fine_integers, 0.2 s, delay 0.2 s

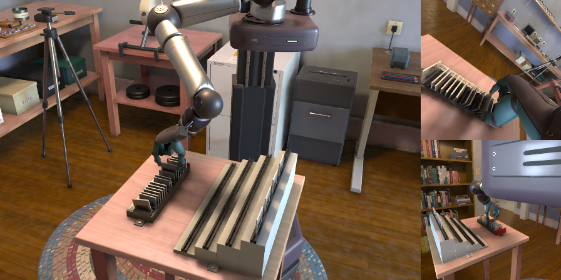R 456 -280 73, 0 0 -100, -35 -94 0, 29, tips 15 16 124, 15 76 126, 6 45 66, -10 41 59, -22 41 53. Base. Camera 1408 -150 720, -86 -1 -51, -2 100 2
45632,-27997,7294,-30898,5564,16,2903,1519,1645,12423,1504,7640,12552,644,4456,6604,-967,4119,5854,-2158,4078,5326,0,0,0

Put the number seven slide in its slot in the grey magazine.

45645,-27989,6076,-30901,5552,9,1387,1500,2406,12358,1570,6907,12475,646,4406,6637,-971,4126,5827,-2098,4002,5407,0,-3,0
